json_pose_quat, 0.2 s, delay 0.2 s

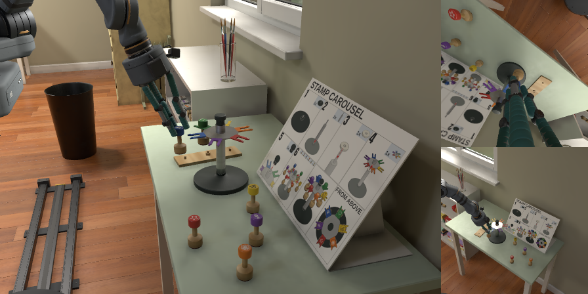R 546 -146 174, 36 -10 -93, -90 23 -37, 26. Camera 406 -1123 570, 23 88 -42, 97 -25 -1
{"arm": {"position": [0.546, -0.146, 0.174], "rotation": [0.114, -0.603, 0.774, -0.152], "gripper": 0.026}}

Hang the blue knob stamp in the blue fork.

{"arm": {"position": [0.563, -0.144, 0.174], "rotation": [0.115, -0.604, 0.774, -0.152], "gripper": 0.020}}
